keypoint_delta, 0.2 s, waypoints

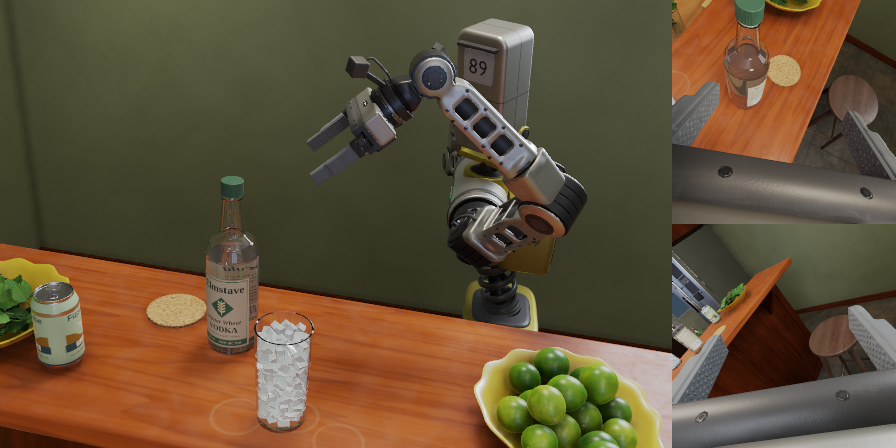R 198 471 1786, -91 10 -41, -35 36 87, 110. L -4 380 999, -75 66 -3, -8 -5 100, 110. Camera 1816, 3 44 90, 100 -6 0

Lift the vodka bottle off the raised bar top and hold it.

R500500500 L456492481498516474528506478
